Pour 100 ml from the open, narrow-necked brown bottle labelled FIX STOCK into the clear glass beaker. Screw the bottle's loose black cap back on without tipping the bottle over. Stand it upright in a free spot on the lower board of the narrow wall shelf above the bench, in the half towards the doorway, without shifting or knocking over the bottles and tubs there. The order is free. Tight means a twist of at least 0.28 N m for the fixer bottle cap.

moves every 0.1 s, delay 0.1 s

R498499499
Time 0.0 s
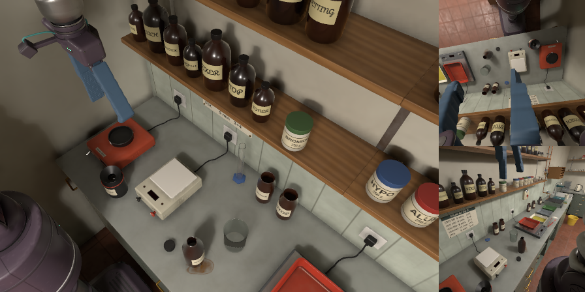C552 R423638397500600500428500569116e377564365

R502503499501501499500
R507511498503502497500
R515524497505503494500
R523538495507505491500
R530546495509507488500
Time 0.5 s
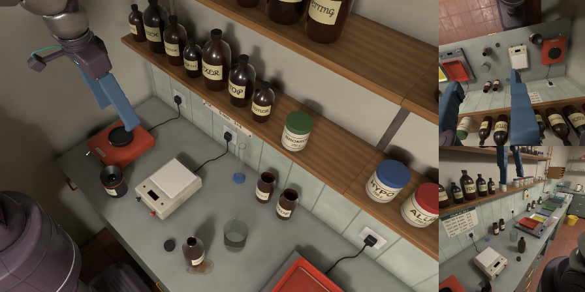C552 R429647397505600505430500571116e377566363

R533548495511507486500
R532550494511507485500
R532551494511508485500
R532550494510508486500
R531549492509508487500
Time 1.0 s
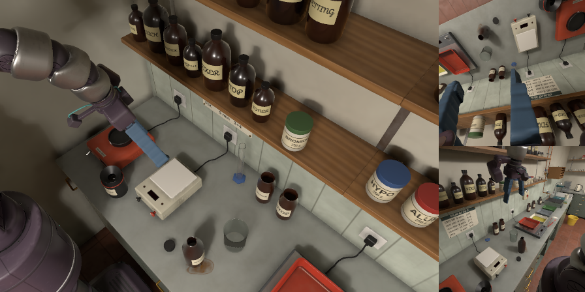C552 R447676395528594520440500580116e379575354

R529550489507508489500
R527552486505507491500
R527552484504507493500
R526554482503507494500
R527552482502508494500
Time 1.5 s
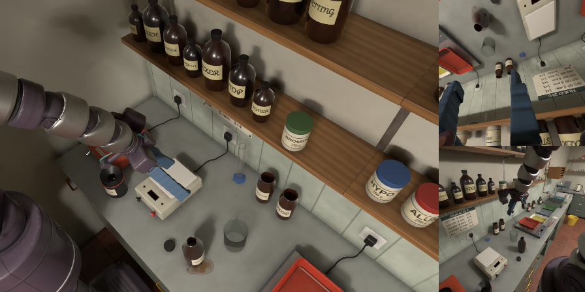C552 R464704389543587525451499587116e394590352

R525553482502508494500
R522553483502507495500
R517553483501506496500e538544501
R506553484500505498500e533544500
R495554484499503500500
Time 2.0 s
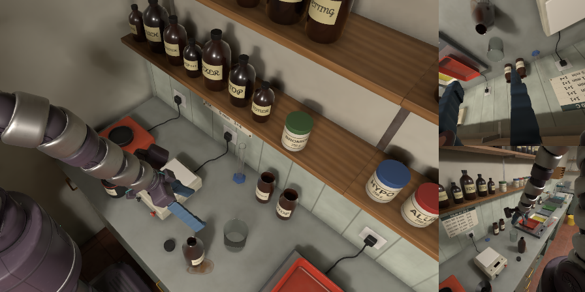C552 R477734380550584522461499592116e417611352

R487554485498502502500
R482555486498501504500
R480553487498501504500
R481551488498501504500
R483541490498500504500
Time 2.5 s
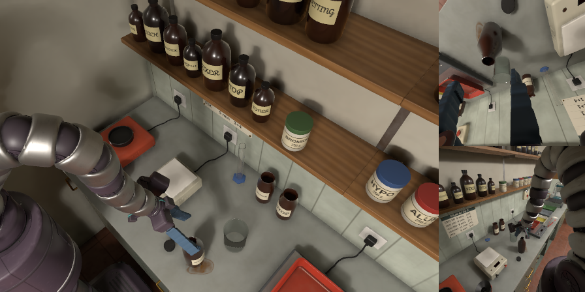C552 R471764373546587519463499593116e431635351

R488528492498500502500
R491516495
Re502507497
hold
hold
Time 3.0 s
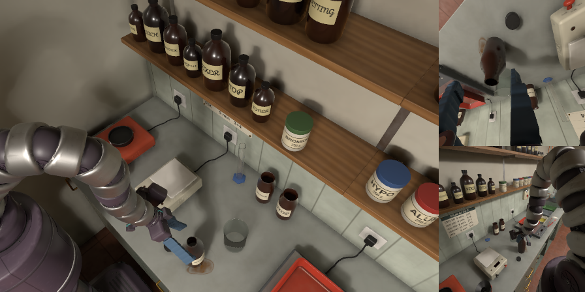C552 R467775370543589517463500593116e436647351

hold
hold
hold
R497497500
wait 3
R501506500501500498500
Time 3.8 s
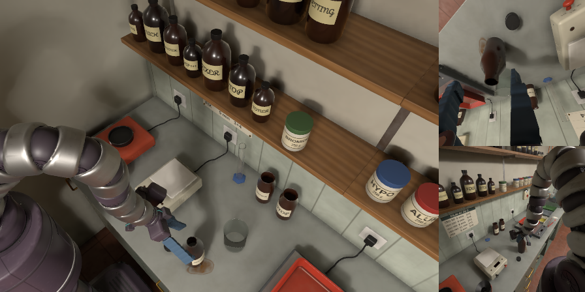C552 R467775370543589517463500593116e436647351

R504515500502500495500
R508527500504500492500
R509536500505500489500
R509537500505500486500
R506533501506500484500
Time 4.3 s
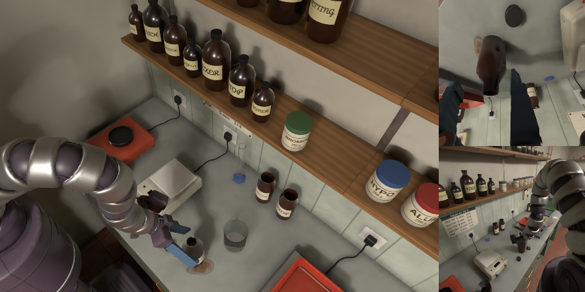C552 R471786370552583521462500593116e440664347

R504529501507501484500
R503524501506501485490
R501518499505501487500
R501511498504500491485
R500503497502500495500
